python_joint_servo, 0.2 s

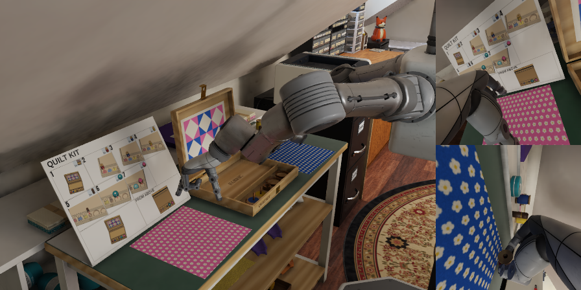R joints 64 34 -96 95 29 -114 76, 636 -237 25, -18 -80 -57, 98 -22 0, 13, tips 15 30 134, 16 71 135, 7 47 74, -11 43 65. L joints 68 99 -102 127 30 -50 101, 545 503 119, 0 0 -100, -90 -43 0, 73, tips 9 10 133, 17 -111 135, 7 -47 81, -11 -43 72. Torso joints 679. Base. Camera -113 1351 738, 52 -75 -40, -82 -57 0
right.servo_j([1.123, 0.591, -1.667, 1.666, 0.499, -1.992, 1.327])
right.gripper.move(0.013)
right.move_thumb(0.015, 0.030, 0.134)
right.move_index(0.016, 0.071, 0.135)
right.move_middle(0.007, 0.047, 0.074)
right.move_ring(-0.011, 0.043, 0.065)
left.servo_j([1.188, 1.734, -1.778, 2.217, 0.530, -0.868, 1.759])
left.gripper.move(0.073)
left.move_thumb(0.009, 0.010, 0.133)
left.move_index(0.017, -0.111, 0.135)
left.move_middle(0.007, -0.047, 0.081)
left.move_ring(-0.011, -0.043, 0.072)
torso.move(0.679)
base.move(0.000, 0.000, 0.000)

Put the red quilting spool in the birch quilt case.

right.servo_j([1.180, 0.629, -1.663, 1.742, 0.554, -2.029, 1.332])
right.gripper.move(0.000)
right.move_thumb(0.015, 0.036, 0.133)
right.move_index(0.017, 0.065, 0.134)
right.move_middle(0.007, 0.047, 0.071)
right.move_ring(-0.011, 0.045, 0.063)
left.servo_j([1.188, 1.735, -1.778, 2.217, 0.529, -0.867, 1.760])
left.move_index(0.017, -0.113, 0.135)
left.move_middle(0.006, -0.047, 0.081)
